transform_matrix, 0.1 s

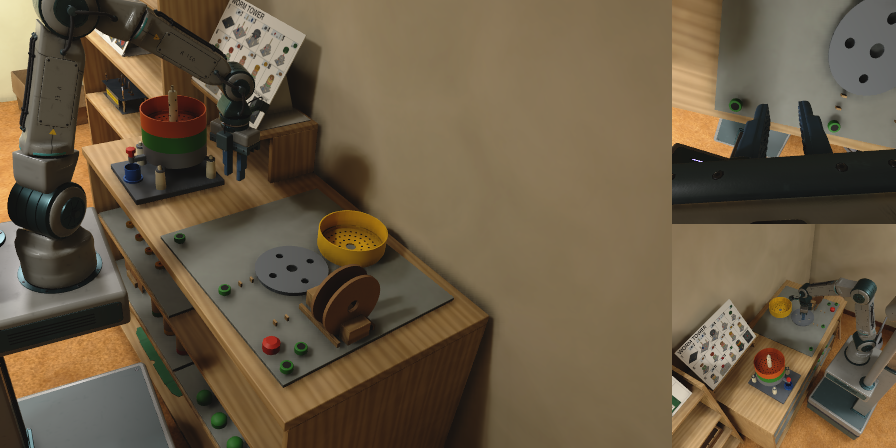R 464 39 227, 1 0 -100, 47 -88 0, 27. Camera 21 -1099 942, 45 69 -57, 87 -48 11
matrix: 0.881 0.473 0.006 0.464 0.473 -0.881 0.000 0.039 0.005 0.003 -1.000 0.227; gripper: 0.027

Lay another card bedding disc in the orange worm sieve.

matrix: 0.907 0.422 0.005 0.485 0.422 -0.907 -0.001 -0.016 0.004 0.003 -1.000 0.222; gripper: 0.028
